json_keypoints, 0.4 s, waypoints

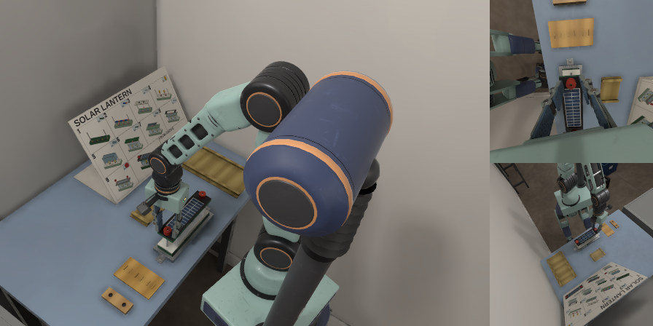R 332 80 128, 0 -1 -100, 92 40 0, 39. Base. Camera -154 472 1025, 41 -59 -70, -72 -68 15
{"arm": {"points": [331.3, 81.0, 248.4, 304.9, 68.5, 128.3, 358.6, 92.2, 128.4]}, "base": [0.0, 0.0, 0.000]}

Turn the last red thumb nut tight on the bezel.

{"arm": {"points": [331.6, 80.6, 248.5, 325.5, 51.9, 128.5, 339.1, 109.0, 128.5]}, "base": [-0.2, 0.0, 0.000]}
